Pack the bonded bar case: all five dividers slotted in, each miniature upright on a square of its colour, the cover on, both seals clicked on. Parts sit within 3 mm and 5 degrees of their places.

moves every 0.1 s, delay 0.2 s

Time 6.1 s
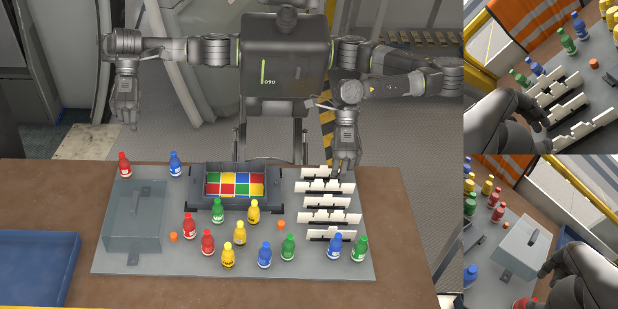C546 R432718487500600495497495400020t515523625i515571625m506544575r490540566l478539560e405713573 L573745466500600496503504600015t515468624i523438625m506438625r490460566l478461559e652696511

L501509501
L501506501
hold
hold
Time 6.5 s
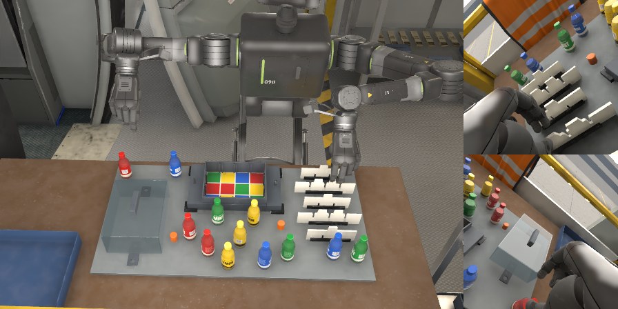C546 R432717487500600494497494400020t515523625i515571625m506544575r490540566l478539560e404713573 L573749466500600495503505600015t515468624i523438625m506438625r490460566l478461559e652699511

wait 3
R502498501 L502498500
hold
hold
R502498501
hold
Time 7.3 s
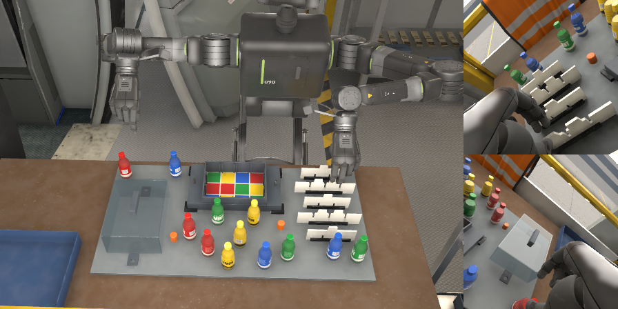C546 R432717487500600494497494400020t515523625i515571625m506544575r490540566l478539560e404713573 L573748466500600495503505600015t515468624i523438625m506438625r490460566l478461559e652699511

hold
L501505501
L501510501
L501513501
L501512501e501504499
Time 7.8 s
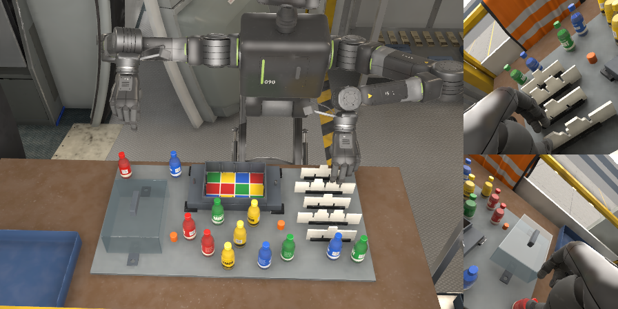C546 R433717487500600494497494400020t515523625i515571625m506544575r490540566l478539560e404713573 L573750466500600495503505600015t515468624i523438625m506438625r490460566l478461559e652700511

L501508501e501500500
hold
hold
hold
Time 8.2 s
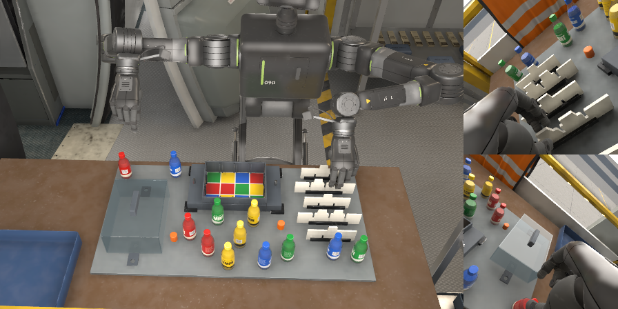C546 R433717487500600494497494400020t515523625i515571625m506544575r490540566l478539560e405713573 L573754466500600495503505600015t515468624i523438625m506438625r490460566l478461559e652700510

Lt500497501i498503500m499503500
Lt500496501
Lt500495500m499504500
Lt501493499i500503500m499504499
Li500503500m499505499
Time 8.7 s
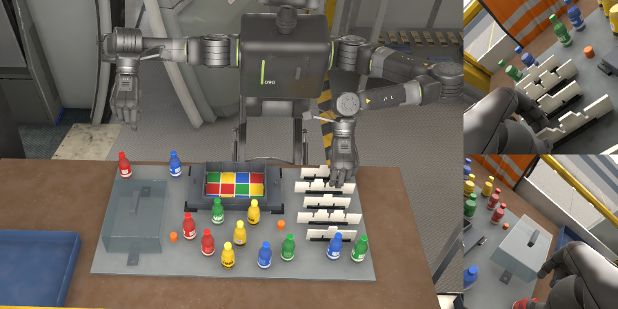C546 R433717487500600494497494400020t515523625i515571625m506544575r490540566l478539560e405713573 L573754466500600495503505600010t515465625i522441625m505441625r490460566l478461559e652700510

Lm499505499
Lt500497499i499504499m500505498
Lt500495499i499504499m500506498
Lt500492498i500504499m501506497
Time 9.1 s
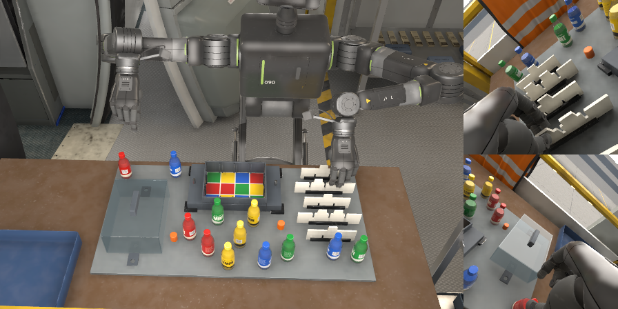C546 R433717487500600494497494400020t515523625i515571625m506544575r490540566l478539560e405713573 L573754466500600495503505600002t515461624i521444625m504445625r490460566l478461559e652700510

Lt500491498i500504499
Lt501489497i500505499m501506497
Lt501488496i499505498
hold
L501496500
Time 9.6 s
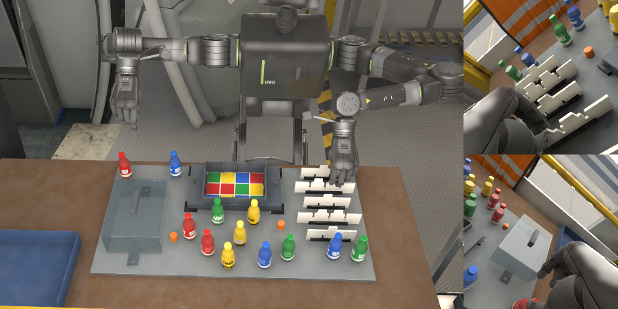C546 R433717487500600494497494400020t515523625i515571625m506544575r490540566l478539560e405713573 L573754466500600495503505600000t515460625i521446625m505446625r490460566l478461559e652700510

L501490500
L498479500499500501500
L492469500
L481465500500501502500
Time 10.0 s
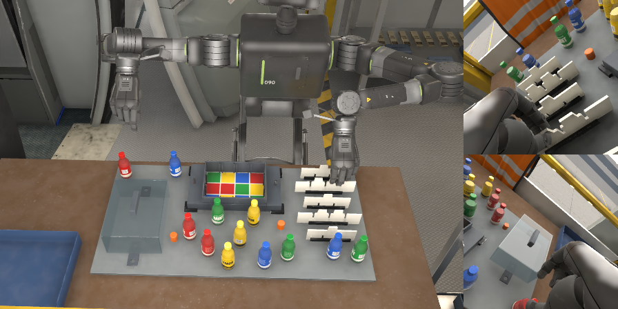C546 R433717487500600494497494400020t515523625i515571625m506544575r490540566l478539560e405713573 L573750466500600495503505600000t515460625i521445625m505446625r490460566l478461559e652699511

L466468499t499498499i500505499m499502499
L455475498501502502500t499497498i501506498m499503498e463481479
L449481497501502502500e456481478
L448487497500502502500t499493497i500506498m500504498e454486479
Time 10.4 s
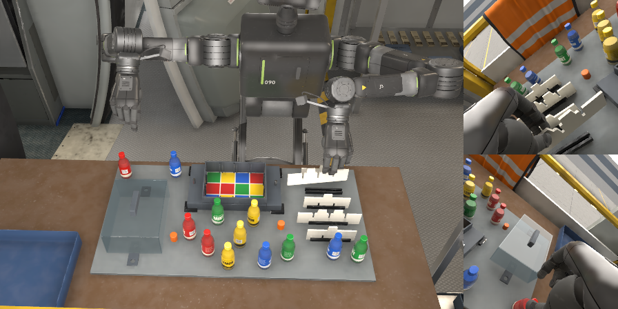C546 R433717487500600494497494400020t515523625i515571625m506544575r490540566l478539560e405713573 L561738465497600495505505600000t515462625i521446625m504447624r490460566l478461559e642692505

L447491498500501503500t499489496i499506497m501504497e452491480
L447495498500501503500t500487496m501505498e451495482
L447496497500501503500e450496485
L446499498500502502500e450499487
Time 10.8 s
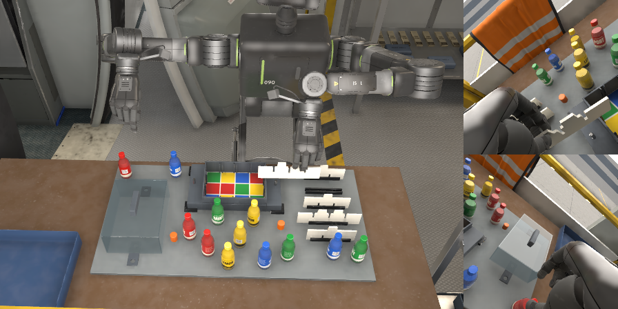C546 R433717487500600494497494400020t515523625i515571625m506544575r490540566l478539560e405713573 L537734464494600496507504600000t515461624i521447624m504447624r490460566l478461559e624687498

L447499498500502503500e451501490
L449501498e451501493
L454502498500501502500e456502496
L463505499500501502500e465505497
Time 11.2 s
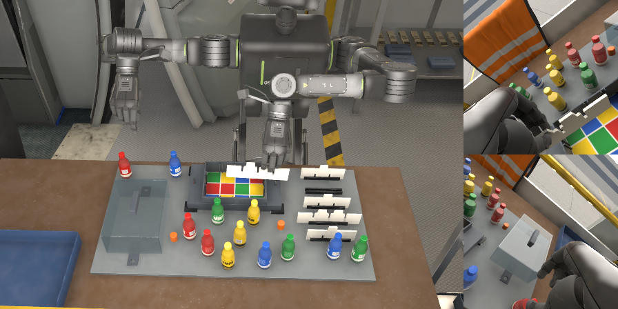C546 R432717487500600495497495400020t515523625i515571625m506544575r490540566l478539560e405714573 L518735463492600497508504600000t515461624i521446624m504447624r490460566l478461559e605687494

L479510500500501502500e480508497
L492509500e492506498
hold
hold
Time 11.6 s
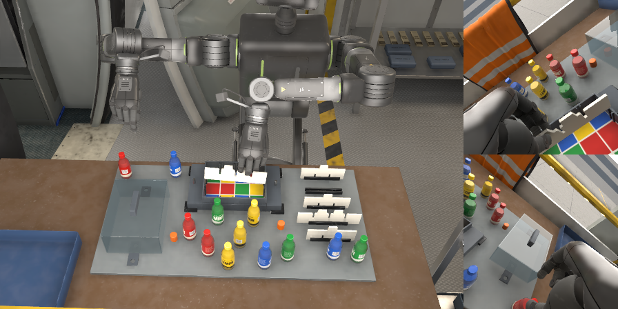C546 R432717487500600494497494400020t515523625i515571625m506544575r490540566l478539560e405713573 L507738462490599497509504599000t515461624i521446624m504447624r490460566l478461559e595689493

hold
hold
L500498499503499499500
L500499497505498499500
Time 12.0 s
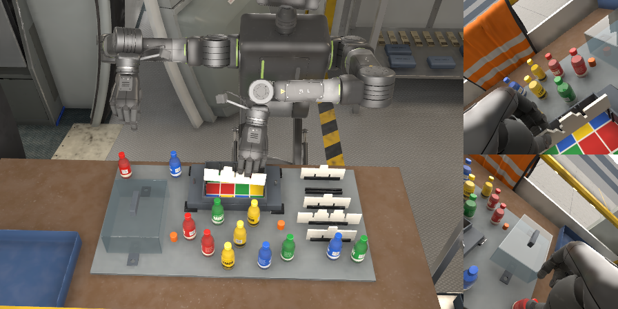C546 R433717487500600494497494400020t515523625i515571625m506544575r490540566l478539560e405713573 L507738462490599497509504599000t515461624i521446624m504447624r490460566l478461559e595690493

L500501498
L501504500
L501505502
L502505502
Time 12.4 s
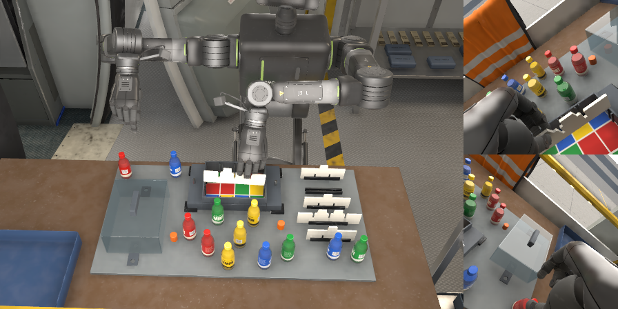C546 R432717487500600494497494400020t515523625i515571625m506544575r490540566l478539560e405713573 L507739462491600501508499600000t515461624i521446624m504447624r490460566l478461559e594691492

L503503501500500499500
L503502500
L502501501500500499500
R501499501 L501502501500500499500
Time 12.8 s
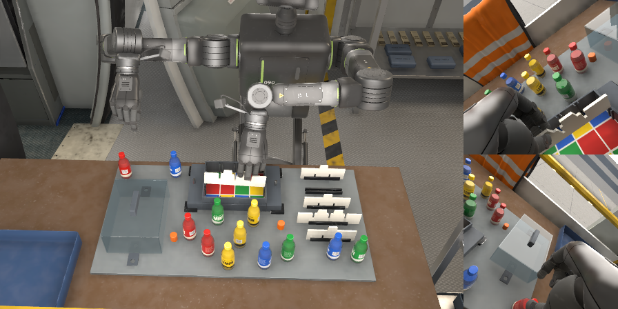C546 R433717487500600494497494400020t515523625i515571625m506544575r490540566l478539560e405713573 L508741462492600502508499600000t515461624i521446624m504447624r490460566l478461559e594691492

L500501501500500498500
L499502501500500497500
L498505501500500497500
L498510501500500497500
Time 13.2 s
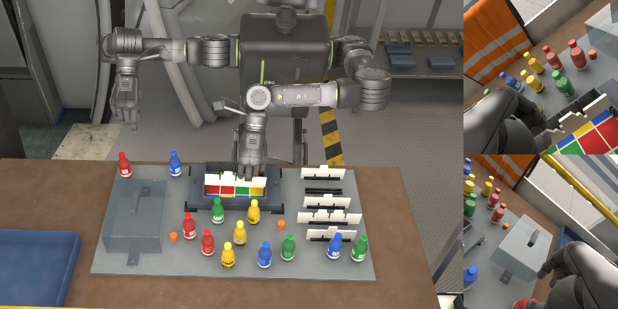C546 R433717487500600494497494400020t515523625i515571625m506544575r490540566l478539560e405713573 L507742462495600502508499600000t515461624i521446624m504447624r490460566l478461559e592692492

L499516501
L500519501
L501519501e498508498
L501515501e498505499
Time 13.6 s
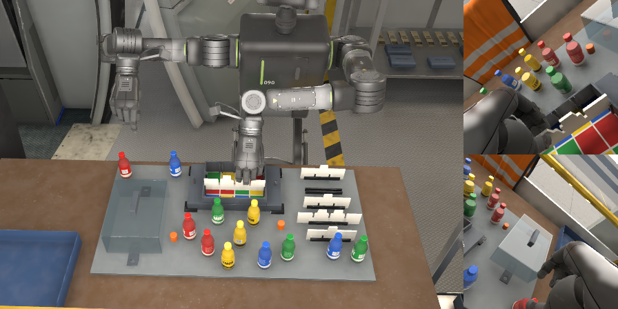C546 R432717487500600494497494400020t515523625i515571625m506544575r490540566l478539560e405713573 L507748462497600502508498600000t515461624i521446624m504447624r490460566l478461559e590694491

L501507501
L501502501
hold
hold
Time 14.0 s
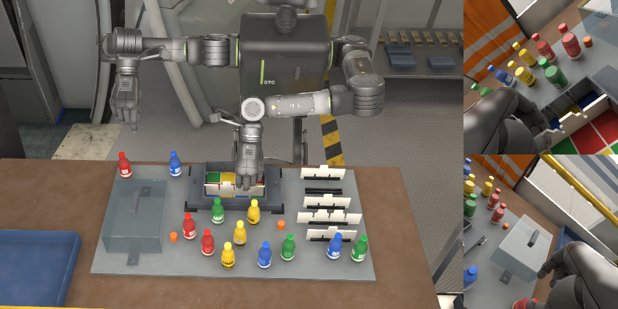C546 R433717487500600494497494400020t515523625i515571625m506544575r490540566l478539560e405713573 L506752462497600502508499600000t515461624i521446624m504447624r490460566l478461559e590696491

L501499501500501500500t499498500i499501500m500501500
Lt500499500i500501500m500501500
Lt500500499i500499500m500499500
L502498501500499500500t500501500
Lt500501500i500498500m500498500
